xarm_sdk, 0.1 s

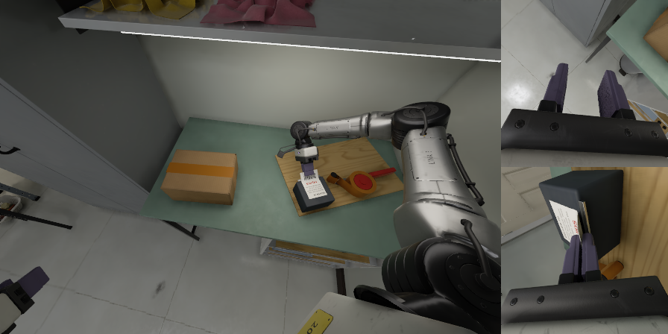R 337 -443 103, -71 33 -63, 57 -26 -78, 1. L 483 335 283, 66 -14 -74, -21 -98 0, 40. Base. Camera 214 -43 698, 41 -33 -85, -62 -78 0
right.set_servo_cartesian([336.7, -443.2, 102.9, -128.9, -0.1, 65.4])
right.set_gripper_position(11)
left.set_servo_cartesian([483.2, 335.1, 282.8, -179.9, -42.1, -12.1])
left.set_gripper_position(365)
base.move(0.0, 0.0, 0.0)

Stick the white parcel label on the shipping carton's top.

right.set_servo_cartesian([333.3, -441.8, 101.9, -130.0, 0.0, 65.4])
right.set_gripper_position(3)
left.set_servo_cartesian([482.6, 336.2, 283.2, -179.9, -42.0, -12.1])
